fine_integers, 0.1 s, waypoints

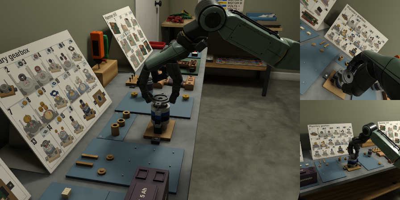R 571 -61 107, -1 1 -100, 91 -42 -1, 49, tips 20 21 149, 31 89 150, 9 89 150, -13 52 67. Camera 753 659 437, -19 -89 -42, -98 21 0
57077,-6104,10656,-26416,-16861,34,4877,2022,2080,14875,3126,8854,14984,854,8881,14974,-1339,5179,6691

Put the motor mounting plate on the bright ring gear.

57003,-6076,9699,-26414,-16861,38,3452,2159,3705,14650,2949,8051,14809,827,8070,14774,-1335,5087,6775
